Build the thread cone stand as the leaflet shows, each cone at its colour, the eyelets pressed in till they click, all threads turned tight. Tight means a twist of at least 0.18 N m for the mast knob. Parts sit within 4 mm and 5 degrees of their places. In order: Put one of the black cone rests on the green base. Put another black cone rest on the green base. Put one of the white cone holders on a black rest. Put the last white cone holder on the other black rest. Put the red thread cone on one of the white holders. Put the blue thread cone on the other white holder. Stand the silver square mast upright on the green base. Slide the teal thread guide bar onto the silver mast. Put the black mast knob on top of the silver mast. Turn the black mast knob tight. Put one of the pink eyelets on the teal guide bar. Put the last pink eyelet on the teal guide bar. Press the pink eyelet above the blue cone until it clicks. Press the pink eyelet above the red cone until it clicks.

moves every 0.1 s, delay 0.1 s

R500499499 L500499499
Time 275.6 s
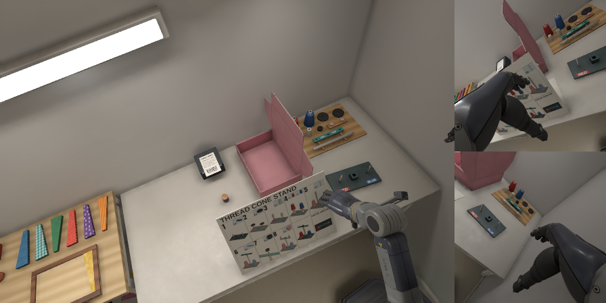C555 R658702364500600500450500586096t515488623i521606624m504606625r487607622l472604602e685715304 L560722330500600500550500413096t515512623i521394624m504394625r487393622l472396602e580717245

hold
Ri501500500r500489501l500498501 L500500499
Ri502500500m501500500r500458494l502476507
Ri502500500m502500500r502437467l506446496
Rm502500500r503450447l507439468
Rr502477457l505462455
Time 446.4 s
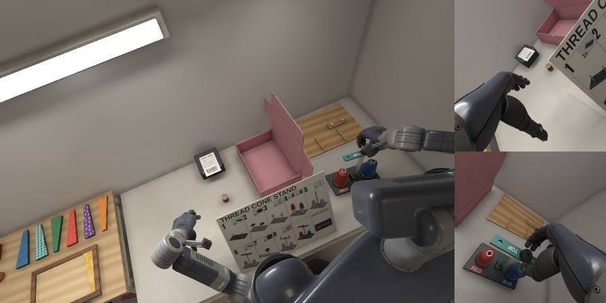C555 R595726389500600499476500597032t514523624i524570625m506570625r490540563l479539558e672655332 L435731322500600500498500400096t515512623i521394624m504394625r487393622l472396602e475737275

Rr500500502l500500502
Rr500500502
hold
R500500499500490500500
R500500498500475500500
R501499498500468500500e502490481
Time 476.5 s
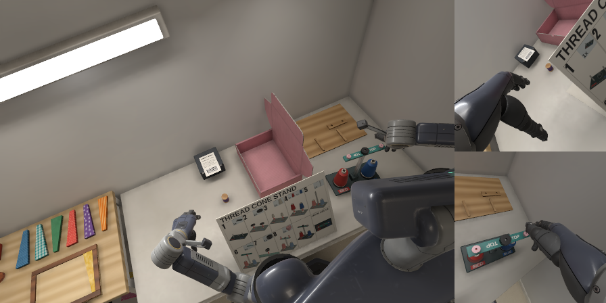C555 R604717378493599488557514581000t547587592i529620617m505553607r488559611l472577604e668653343 L435731322500600500498500400096t515512623i521394624m504394625r487393622l472396602e475737275

Rt494497500i499494503m500499488l505492471
Rt499498501m500500494r500501494l503501489
R500501499t500498501i500498501r500501496l501501495
R501507498t500498500
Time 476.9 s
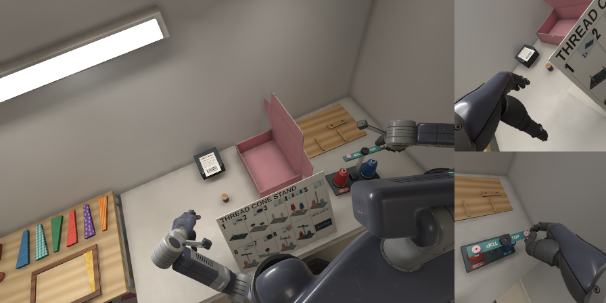C555 R604717378493599488557514581000t533580594i529611621m505540567r490537562l477537558e668653343 L435731322500600500498500400096t515512623i521394624m504394625r487393622l472396602e475737275

R501512498
R501514498
R500513498
R500509499
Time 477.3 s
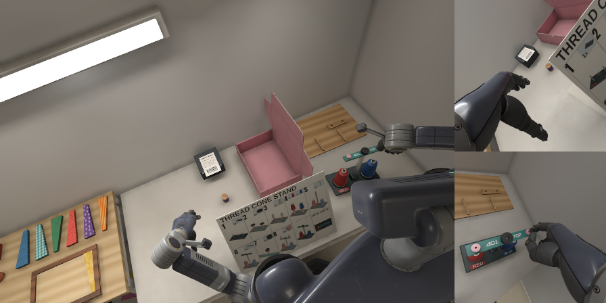C555 R604721377493599488557514581000t533578594i529610621m505540564r490537559l478537555e668655344 L435731322500600500498500400096t515512623i521394624m504394625r487393622l472396602e475737275

R501505499
R503503499
R504503499e502499496
R504503499i500498501e501497496
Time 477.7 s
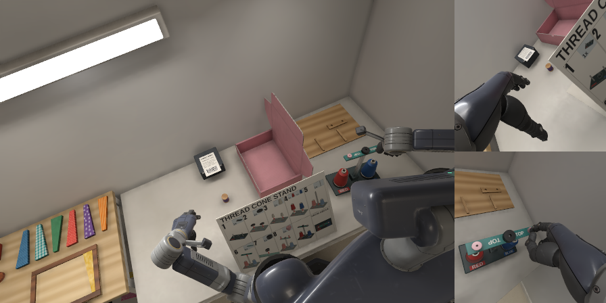C555 R605724377493599488557514581000t533578594i529612620m505540564r490537559l478537555e668657343 L435731322500600500498500400096t515512623i521394624m504394625r487393622l472396602e475737275

R504503499e502500496
R502505497i500497502e502503498
R501507496i499497502
R500509496i499495502
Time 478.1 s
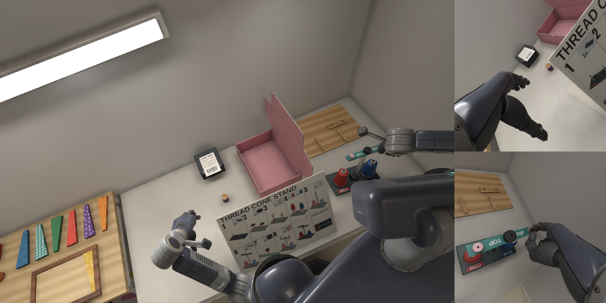C555 R606725377493599489557513581000t533578594i530613620m505540564r490537559l478537555e669657342 L435731321500600500498500400096t515512623i521394624m504394625r487393622l472396602e475737275

R500510496i499496502
R500509496i499494502
Ri498492503
R501507497i498490504
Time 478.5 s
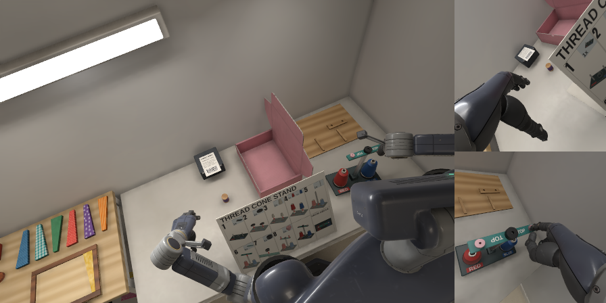C555 R606726377494599492557510582000t533578594i530617619m505540564r490537559l478537555e669657343 L434732321500600500498500400096t515512623i521394624m504394625r487393622l472396602e475737275

Ri497490504
R500507497i497489504
Ri497488505
R500506497i497487505
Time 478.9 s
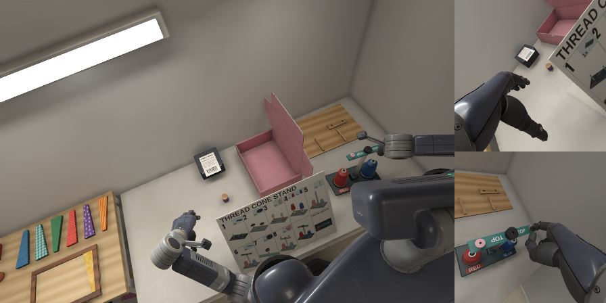C555 R606727377494600492557510582000t533578594i530617618m505540564r490537559l478537555e669658343 L434732321500600500498500400096t515512623i521394624m504394625r487393622l472396602e475737275

R501502499i497486505
R501497500i497485505
R498497499i497485505
R496498497i498486504
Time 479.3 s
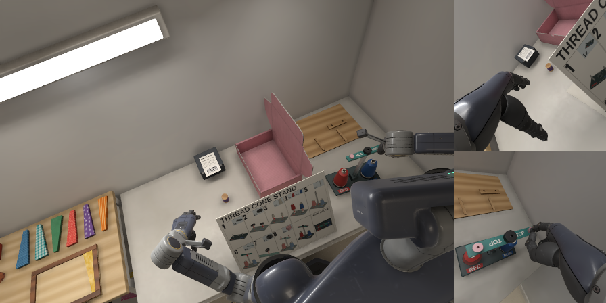C555 R606725378494599491557511581000t533578594i527609621m505540564r490537559l478537555e669657343 L435731322500600500498500400096t515512623i521394624m504394625r487393622l472396602e475737275

R495498497i499487504
R495499498
R496498498
R498496497i501493502
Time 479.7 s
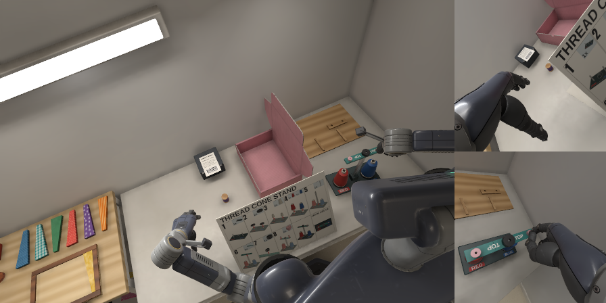C555 R604724377493599490557512581000t533578594i527603623m505540564r490537559l478537555e668656345 L435731322500600500498500400096t515512623i521394624m504394625r487393622l472396602e475737275

R500493498i501494502
R499490498i502508498
R493493497i501510497e493493509
R484497495
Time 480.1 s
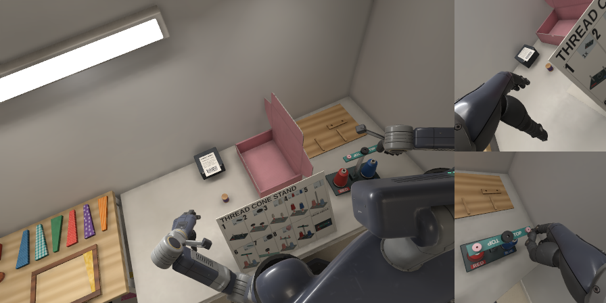C555 R603720376493599488557514581000t533578594i528603624m505540564r490537559l478537555e667654346 L435731321500600500498500400096t515512623i521394624m504394625r487393622l472396602e475737275

R472499492i500506498
R463500490e465507550
R457500488e456511555
R455499487e447511552
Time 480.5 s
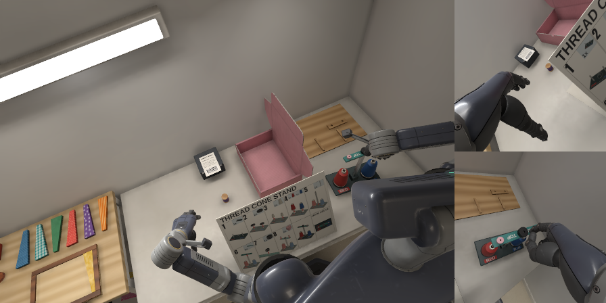C555 R590720373493599488557514581000t533578594i528609622m505540564r490537559l478537555e658655359 L435731322500600500498500400096t515512623i521394624m504394625r487393622l472396602e475737275

R460500487e449502541
R469502489e457496527
R482505493e473495514
R492509497e486496506
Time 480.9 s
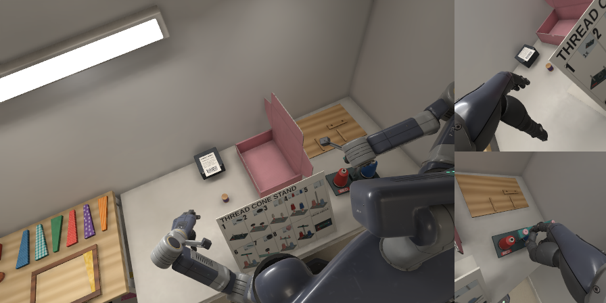C555 R575721368493599488557514581000t533578594i528609622m505540564r490537559l478537555e636656376 L434732322500600500498500400096t515512623i521394624m504394625r487393622l472396602e475737275

R498508499e495495502
R500505499e497493500
R498503498e496495501
R497503497i500501500
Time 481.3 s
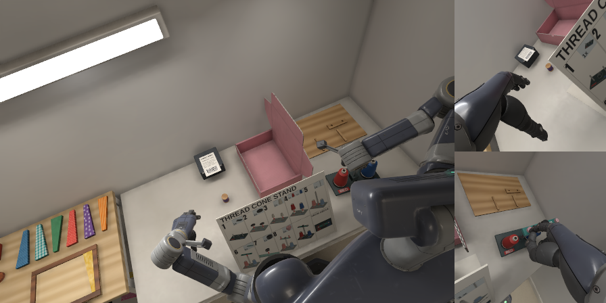C555 R573724368493599488557514581000t533578594i529610622m505540564r490537559l478537555e632654378 L435731321500600500498500400096t515512623i521394624m504394625r487393622l472396602e475737275

R496504497e493498503
R497504497e493495502
R499506497e494498501
R500508496i500499500
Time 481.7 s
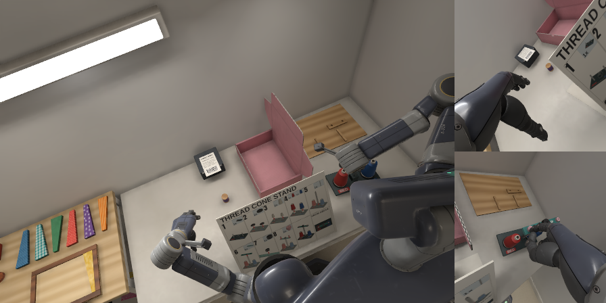C555 R571725367493599490557512581000t533578594i529612621m505540564r490537559l478537555e627652379 L435732321500600500498500400096t515512623i521394624m504394625r487393622l472396602e475737275

R500509496i500499500
R501510496i499497501
R502509497i499495502
R502509498
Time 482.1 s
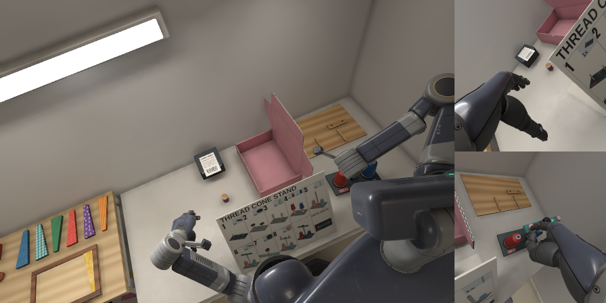C555 R571726366494599492557510582000t533578594i530617618m505540564r490537559l478537555e625652380 L434732321500600500498500400096t515512623i521394624m504394625r487393622l472396602e475737275

Ri498493503
Ri498492503
Ri498491504
Ri498490504
R503506498i498489504
